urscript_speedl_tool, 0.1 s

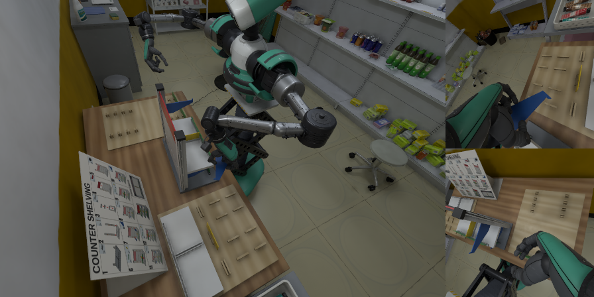R -249 524 976, 81 51 -28, -58 70 -41, 20, tips 15 29 124, 24 64 126, 6 65 126, -10 40 66, -22 39 59. L 49 645 471, -24 97 0, -95 -24 20, 23, tips 16 -20 106, 17 -73 107, 6 -45 65, -10 -41 59, -21 -41 53. Base. Camera 1582, 7 75 66, 100 -9 0

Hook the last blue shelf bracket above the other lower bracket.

speedl(in_tool([0.097, 0.050, 0.040, -0.12, -0.11, 1.07]), a=5) # right
rq_move(201) # right
set_thumb([0.000, 0.000, 0.000]) # right
set_index([0.000, 0.000, 0.000]) # right
set_middle([0.000, 0.000, 0.000]) # right
set_ring([0.000, 0.000, 0.000]) # right
set_little([0.000, 0.000, 0.000]) # right
speedl(in_tool([-0.117, 0.187, -0.070, -0.20, -0.01, 0.35]), a=5) # left
rq_move(234) # left
set_thumb([0.000, 0.000, 0.000]) # left
set_index([0.000, 0.000, 0.000]) # left
set_middle([0.000, 0.000, 0.000]) # left
set_ring([0.000, 0.000, 0.000]) # left
set_little([0.000, 0.000, 0.000]) # left
set_base([0.000, 0.000, 0.00])
